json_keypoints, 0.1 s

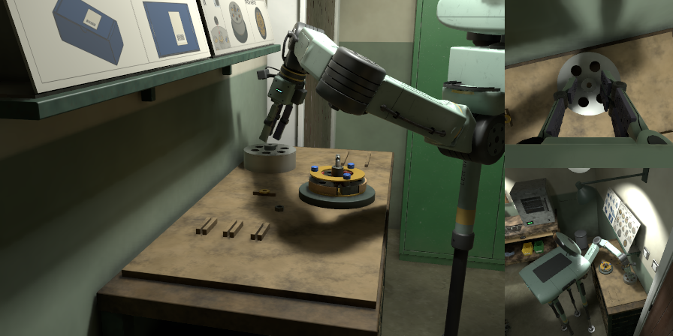R 555 -341 962, 27 -27 -93, -71 -70 0, 40. Camera 997 931 1244, -29 -92 -27, -95 30 -1
{"arm": {"points": [523.0, -308.4, 1072.8, 576.1, -319.7, 961.7, 533.5, -361.7, 961.7]}}

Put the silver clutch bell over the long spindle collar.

{"arm": {"points": [522.9, -308.4, 1064.3, 576.1, -319.7, 953.2, 533.5, -361.7, 953.2]}}
